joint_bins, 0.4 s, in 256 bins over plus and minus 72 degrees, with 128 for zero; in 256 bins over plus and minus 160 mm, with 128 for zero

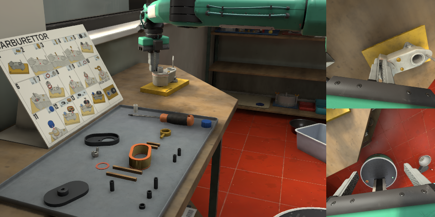R joints 103 37 -85 115 -76 97 -101, 487 -118 258, 0 0 -100, 0 -100 0, 110. L joints 90 19 -98 60 94 -83 15, 756 142 91, 1 0 -100, -42 -91 0, 8. Torso joints 563. Base. Camera -62 1171 404, 56 -75 -34, -80 -60 1

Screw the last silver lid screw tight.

127 128 127 129 127 127 128 255 126 128 130 128 126 128 49 0 134 128 128 128
